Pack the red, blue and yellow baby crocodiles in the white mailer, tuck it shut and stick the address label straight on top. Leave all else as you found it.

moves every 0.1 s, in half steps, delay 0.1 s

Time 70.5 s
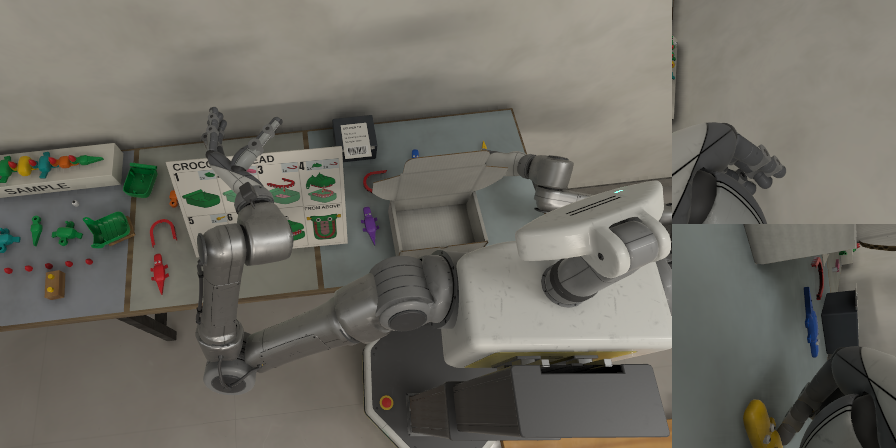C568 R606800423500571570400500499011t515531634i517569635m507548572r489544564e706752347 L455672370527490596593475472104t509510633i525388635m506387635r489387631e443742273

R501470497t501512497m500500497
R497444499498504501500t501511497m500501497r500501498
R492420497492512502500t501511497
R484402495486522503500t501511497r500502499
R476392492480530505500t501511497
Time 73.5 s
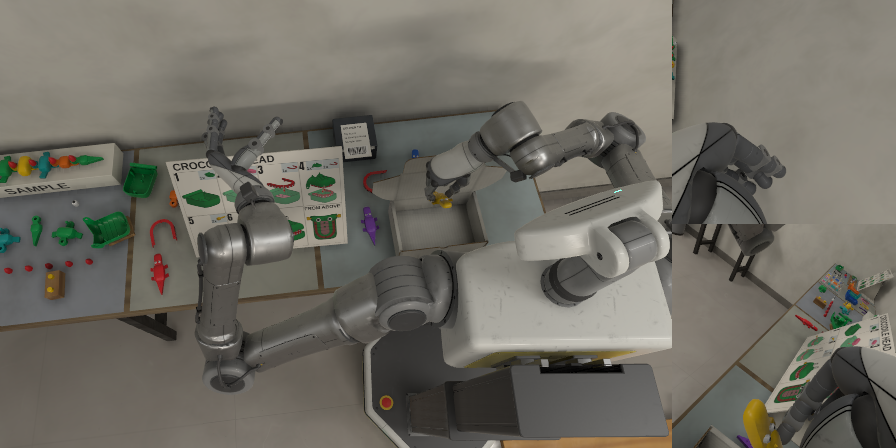C568 R554741364500600498402499483011t515532634i517569635m507549568r489547560e654729392 L455672370527490596593475472104t509510633i525388635m506387635r489387631e442742273

R501612493519510502500t500511497e517582453
R502604495516508501500t500511497e514578453
R502592495514508502500t500511497e514568453
R502568495512506501500t500511497
R503542496507504501500t500511497
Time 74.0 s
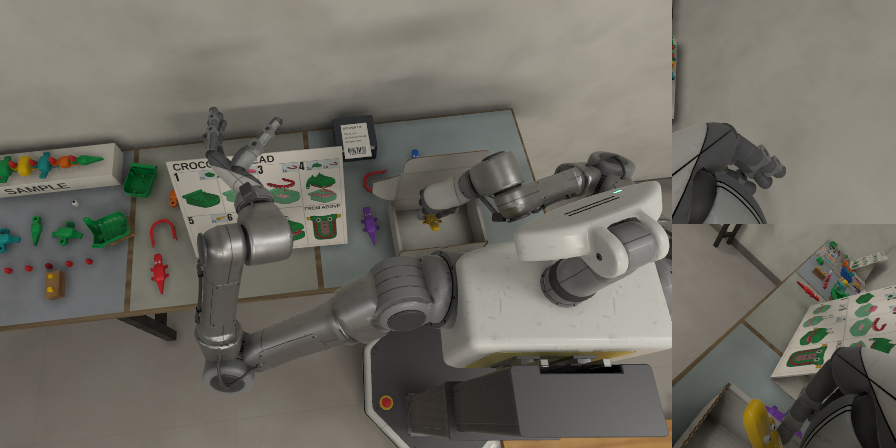C568 R554767363499599511400500490011t515532634i517569635m507549568r489547560e658750380 L455672370527490596593475472104t509510633i525388635m506387635r489387631e442742273

R501520497t500511497
R502506499t500511497
Rt500511497
Rt500511497
R502500499503500501500t500511497
R497506499504504500500t500511497
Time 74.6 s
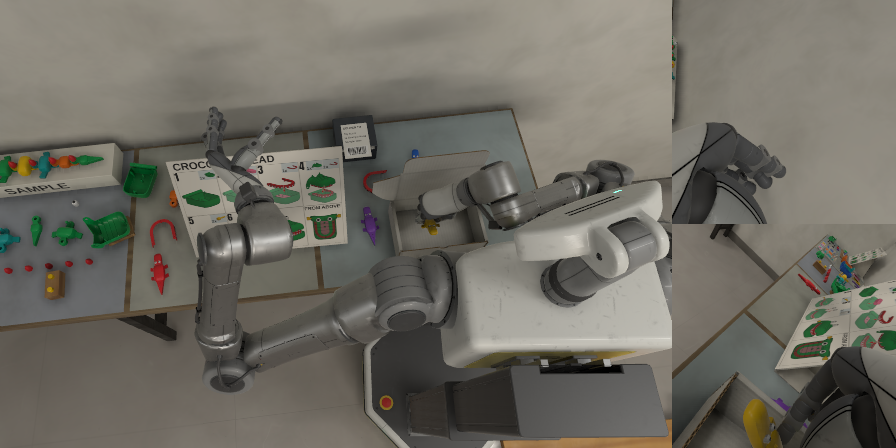C568 R554771363499599513400500491011t515532634i517569635m507549568r489547560e659753377 L455672370527490596593475472104t509510633i525388635m506387635r489387631e442742273

R493514499507508501500t500511497
R484530504513516500500t500511497
R477546507516520501500t500511497
R480560510513518500500t500511497
R488566513511512499500t500511497
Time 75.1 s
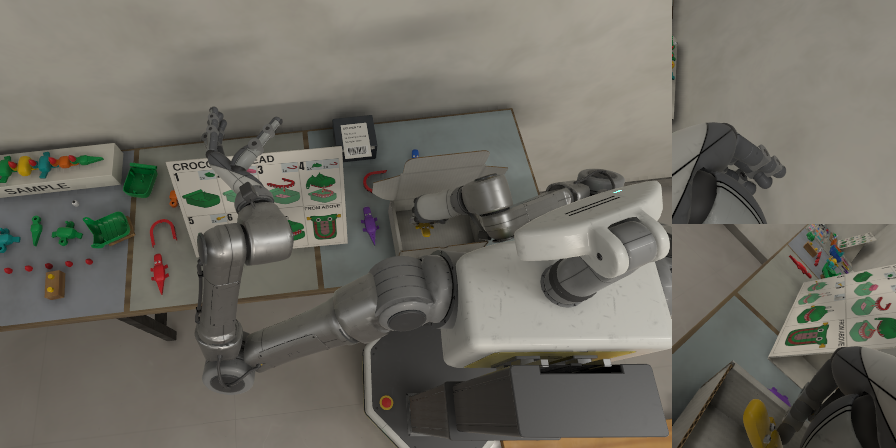C568 R551778365501598521400500501011t515532634i517569635m507549568r489547560e655759373 L455672370527490596593475472104t509510633i525388635m506387635r489387631e442742273

R496564511t500511497
R500556504t500511497
R504544498t500511497
R503536492t500511497
R502530490t500511497
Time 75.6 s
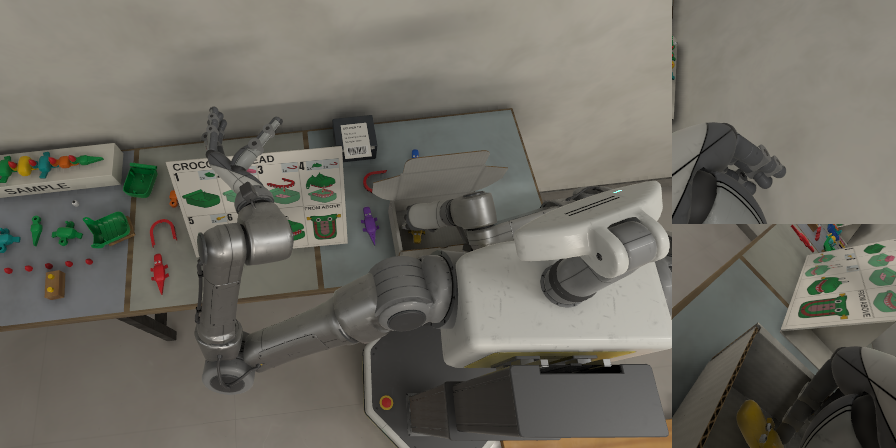C568 R549793367502597526400501507011t515532634i517569635m507549568r489547560e656766366 L455672370527490596593475472104t509510633i525388635m506387635r489387631e442742273

R500522491t500511497
R502512495t500511498
R503506496t500504499i500497499
Rt500502500i500499500m500500502r500499502
Rt500502499m500499503
